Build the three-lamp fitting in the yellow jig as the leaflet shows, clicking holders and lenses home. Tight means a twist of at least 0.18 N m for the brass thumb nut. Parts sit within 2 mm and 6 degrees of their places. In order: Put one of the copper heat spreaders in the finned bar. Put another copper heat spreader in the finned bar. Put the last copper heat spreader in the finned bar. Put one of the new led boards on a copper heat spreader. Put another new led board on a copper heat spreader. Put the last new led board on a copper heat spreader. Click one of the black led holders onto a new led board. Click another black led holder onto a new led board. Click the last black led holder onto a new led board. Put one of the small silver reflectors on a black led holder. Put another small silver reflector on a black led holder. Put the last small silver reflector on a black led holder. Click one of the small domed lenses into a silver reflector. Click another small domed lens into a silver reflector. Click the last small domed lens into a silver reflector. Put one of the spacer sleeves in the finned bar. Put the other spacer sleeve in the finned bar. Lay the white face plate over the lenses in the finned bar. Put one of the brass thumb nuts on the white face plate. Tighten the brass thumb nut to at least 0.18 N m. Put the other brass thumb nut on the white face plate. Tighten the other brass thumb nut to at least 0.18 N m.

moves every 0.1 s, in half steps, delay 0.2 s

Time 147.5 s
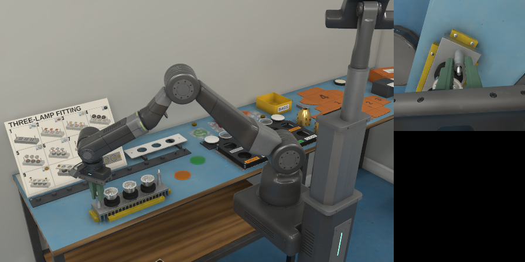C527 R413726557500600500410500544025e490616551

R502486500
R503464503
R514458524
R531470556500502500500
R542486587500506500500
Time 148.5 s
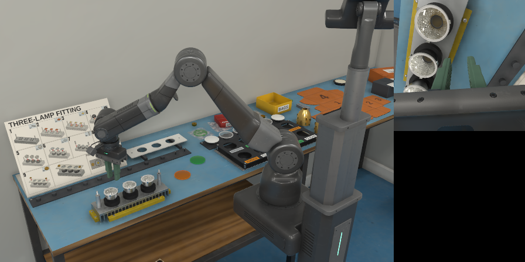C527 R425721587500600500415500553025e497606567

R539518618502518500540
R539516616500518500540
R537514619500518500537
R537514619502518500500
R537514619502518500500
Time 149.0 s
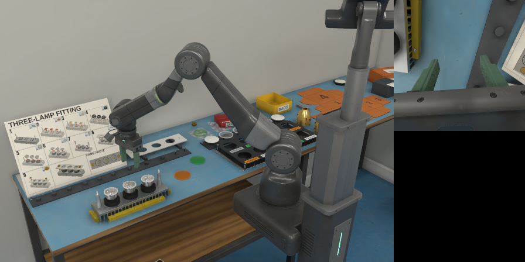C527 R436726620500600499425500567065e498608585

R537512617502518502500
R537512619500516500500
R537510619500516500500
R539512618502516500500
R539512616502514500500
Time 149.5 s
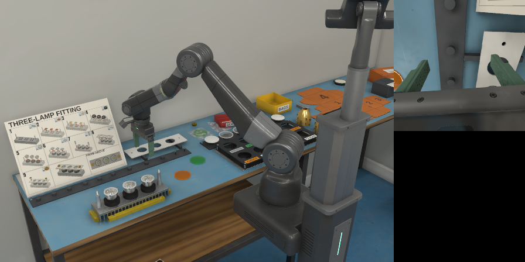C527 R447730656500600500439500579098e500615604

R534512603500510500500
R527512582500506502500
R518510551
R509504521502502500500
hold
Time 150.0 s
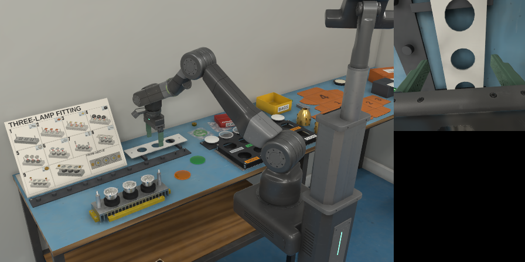C527 R454734677500600499444500583098e503623619

hold
hold
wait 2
R501498496
hold
hold
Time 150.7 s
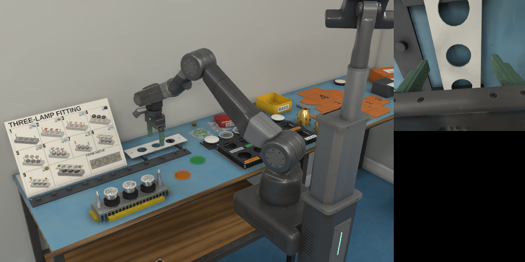C527 R454734678500600500445500583098e503623618

hold
R502520500
R502540500
R502536500
R502518500
hold
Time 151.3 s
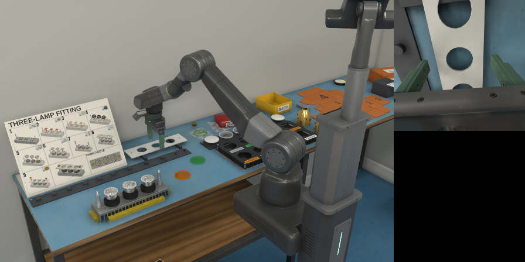C527 R453740678500600500445500583098e501626620

R502502500
R502500500500500500474
hold
hold
hold
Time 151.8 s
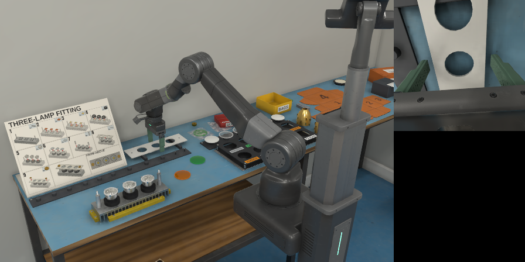C527 R454741678500600500445500583098e501627620

hold
hold
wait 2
R503472495500500500490
R507446484
R523436437
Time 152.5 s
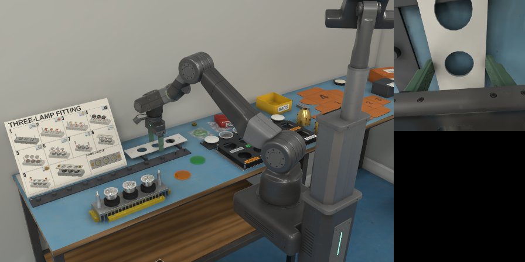C527 R454740677500600500445500583079e501626619

R537442391
R533450374
R517460375
R498470375
R484472374
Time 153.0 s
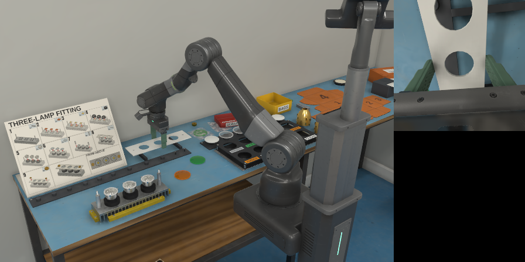C527 R459726654500600501445499583079e509605602

R471474375
R466478379498498500500
R462480379
R462480379
R462480377
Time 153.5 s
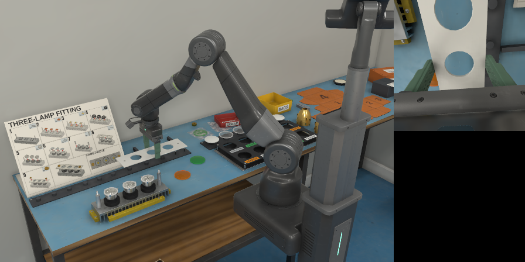C527 R451720617500600500444500583079e510598583

R464480377
R466480379
R471482382
R475490401
R484496428
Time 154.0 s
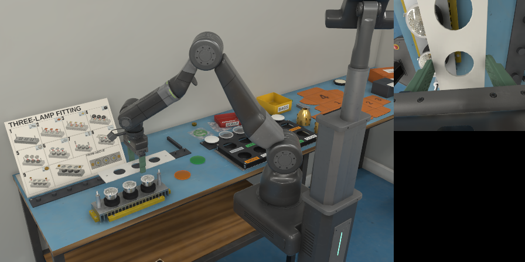C527 R441715584500600500444500583079e509596565

R492498463
R499498488
R502498500
hold
hold
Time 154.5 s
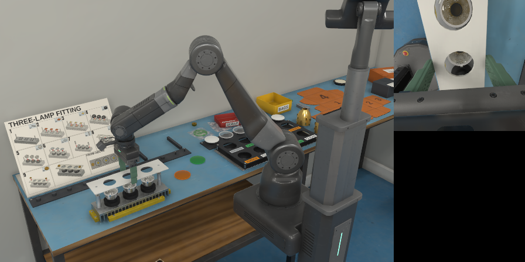C527 R438715574500600500444500583079e508596560

hold
R502498502
hold
R502498502
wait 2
R502510502
R504520501
R502520500
R502514500
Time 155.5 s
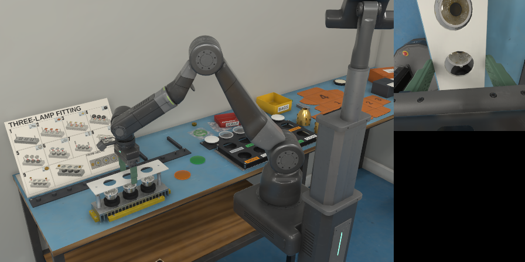C527 R438717574500600500444500583079e507598561

R502514500
R502518500500500502500
R502516500
R504510499
R502504500
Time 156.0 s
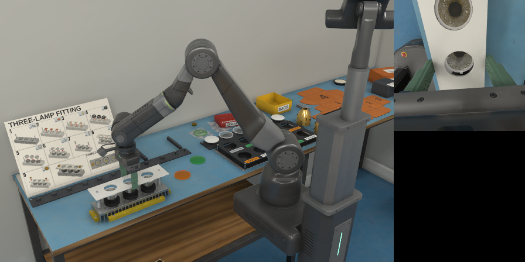C527 R438722574500600500444500583079e504600560

hold
R502504502
hold
hold
R504502501
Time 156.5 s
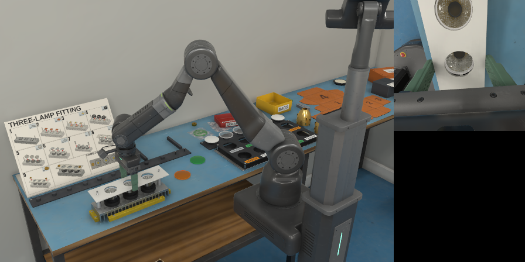C527 R438723574500600500444500583079e504600560

R504500501
R502500502
hold
R500496502
R500498500
hold
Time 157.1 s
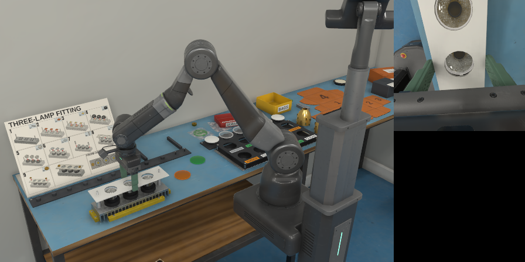C527 R438723574499600500444500583079e504600561

R500498498
R502498498
R504498499
R506498499
R506498501
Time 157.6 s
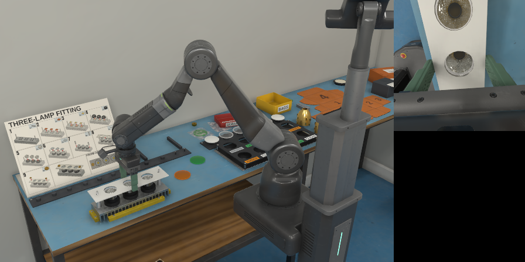C527 R438723574499600500444500583079e504600560

R505498503
R503498503
R501498504
hold
R500500500
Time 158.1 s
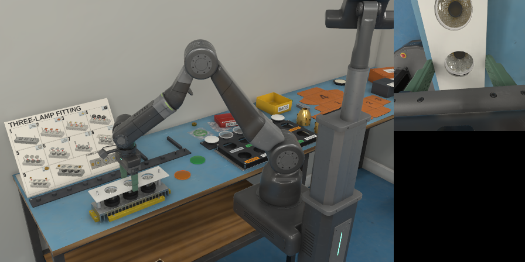C527 R438723574499600500444500583079e504600561

R502502500
hold
hold
R502502500502500498513
hold
hold
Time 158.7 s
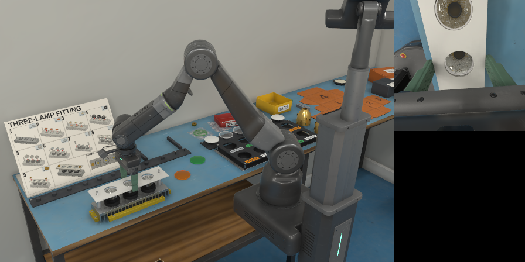C527 R438723574499600500444500583079e504600560

hold
hold
R502500500500500500500
R504488501
R505468505
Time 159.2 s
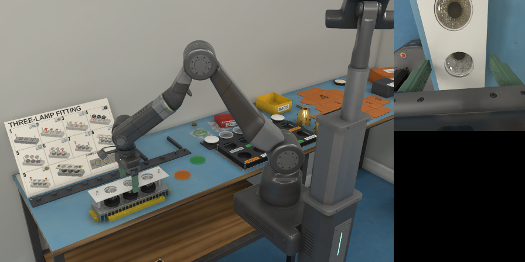C527 R438724574500600500444500583092e504600560

R514462534500494500500
R529470584500486500500
R539484618500478500500
R543494624500472500500
R542502620500470500460
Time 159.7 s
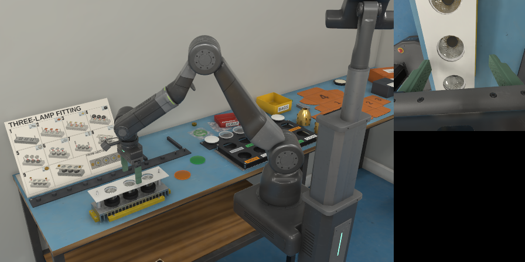C527 R442717586500600500438500579092e509596568

R541506618500468500460
R542510620502466500460
R544510619502464500500
R543512617502464500500
R543514617502464500471
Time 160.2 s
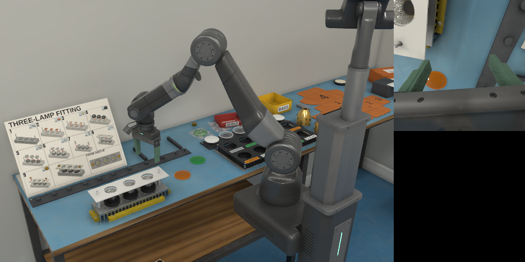C527 R455719623500600500416500554071e511597585

R543514617500462500500
R543514617500460500500
R543514617502460502500
R543514617502462502500
R543512617502462500500
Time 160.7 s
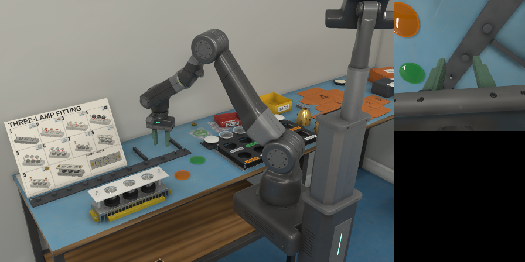C527 R465723652500600499403500524042e513603604

R545512617500460500500
R545512615500462500500
R545512617502462500500
R545512617502464500500
R545510617502466500500
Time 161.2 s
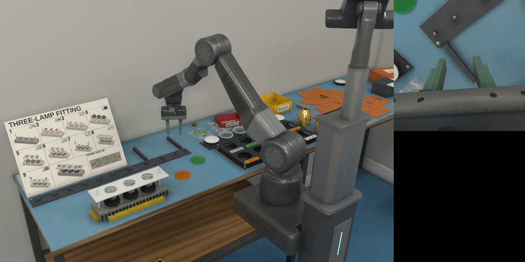C527 R477727684500600499401500488042e517613624

R545510615502466500500
R545510615500466500500
R547514614500470500500
R545518615502472502500
R539522598502478502500
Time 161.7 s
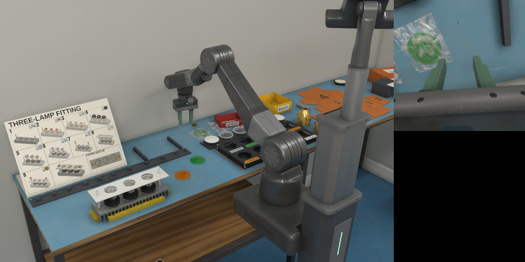C527 R491730720500600499411500454042e522631643

R529528571502486500500
R516524542
R507512515
hold
hold
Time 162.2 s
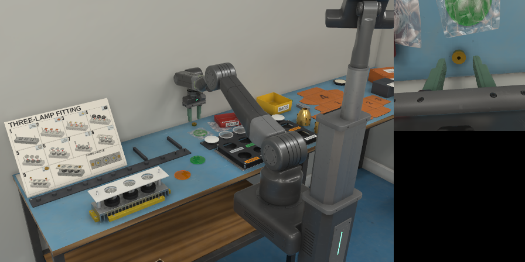C527 R498736737500600500417500444042e525649653

hold
R500498498
R500502498
R499520496
R497536497
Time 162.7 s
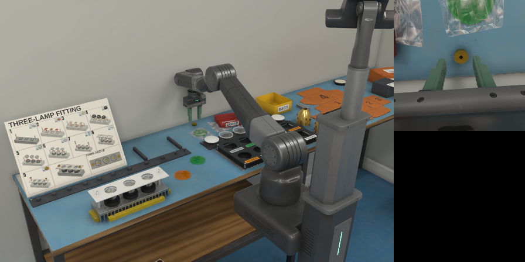C527 R498737737500600500417500444042e525649653

R497532497
R500518498
R502508498
hold
hold
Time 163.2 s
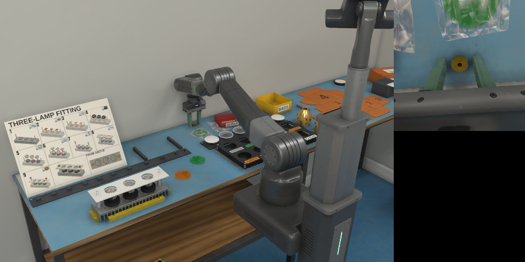C527 R497744737500600500417500444042e524652654

R502498498500500500477
hold
hold
hold
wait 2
R500498498500500500491
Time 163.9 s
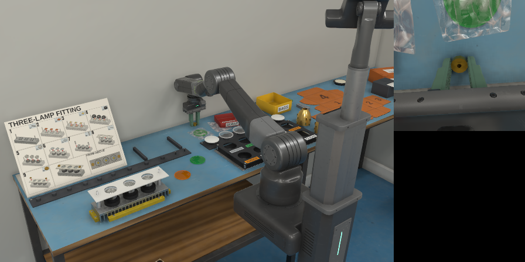C527 R497744737500600500417500444025e524652654

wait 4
R499496496
hold
hold
hold
R500472492500496500500
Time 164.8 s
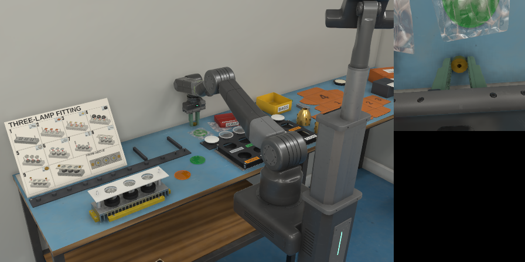C527 R497744737500600500417500444025e524652654

R497448478500490500500
R487440435500468500500
R479448390500446500500
R475454370500436500500
R477460372500432500500
R476468376498430500500
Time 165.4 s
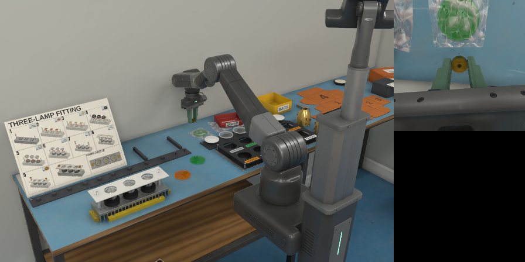C527 R493731720500600501437500422025e523627640

R475470374498428498500
R475474374500426498500
R474478377500426500500
R474480379500424500500
R477482380498424500500
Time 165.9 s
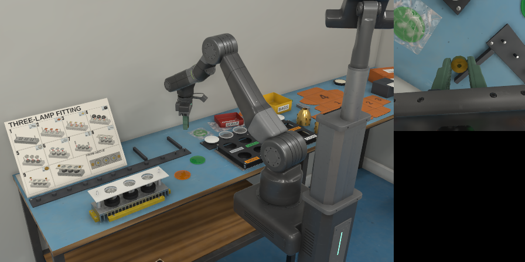C527 R486723686500600501500501400025e522606619

R477482380498424500500
R475484381500424500500
R474482379500424500500
R474482379498424500500
R474480379498426500500
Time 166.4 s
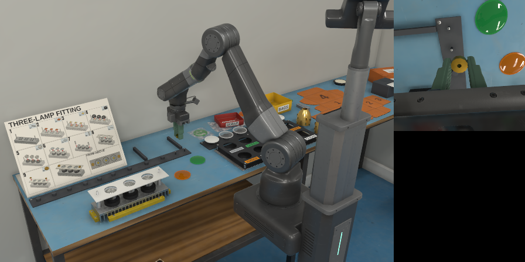C527 R478719650500600501572501431025e522595599

R474478377500426500500
R473478375500428500500
R471476375498432500500
R472476377498436500500
R474476379498440500500
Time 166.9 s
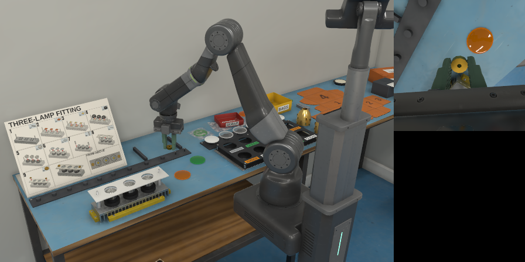C527 R471714619500600501599500487025e524588580

R478482396500452500500
R482490420500466500500
R490496455498480500500
R496498484
hold
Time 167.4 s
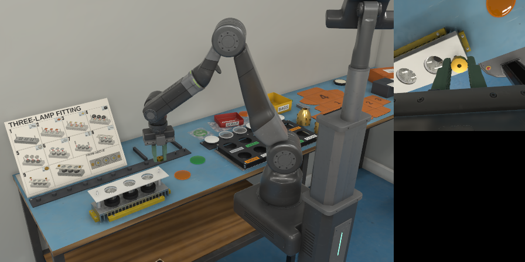C527 R464710591500600501595500533025e526585568

R502498502
hold
hold
R502498502
R503498503
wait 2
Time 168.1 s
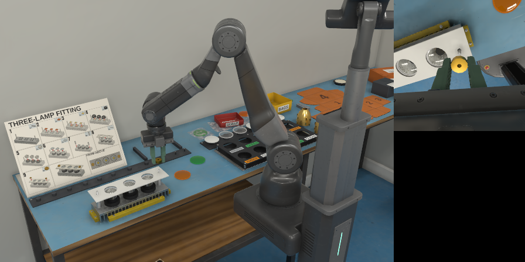C527 R464709591500600500594500533025e526585568

R502524502
R500546502
R500540502
R502522502
R504514501
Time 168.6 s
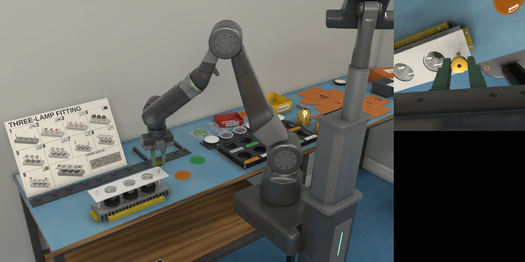C527 R464716592500600500594500533025e521588569

R502514502500508500500
R502512502500550500500
R502502502500594500500
R502498502500614500500
R502498502500620500500
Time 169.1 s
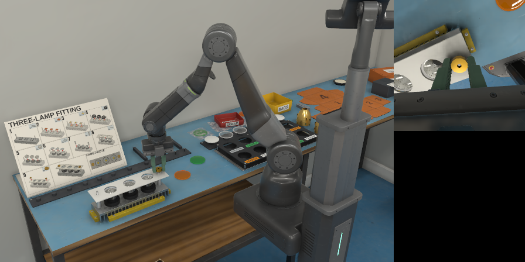C527 R464720592500600500600500508025e519589569

R502498502500620500500
R502498502500620500500
R502498502500620500500
R502498502500620500500
R502498502500618500500
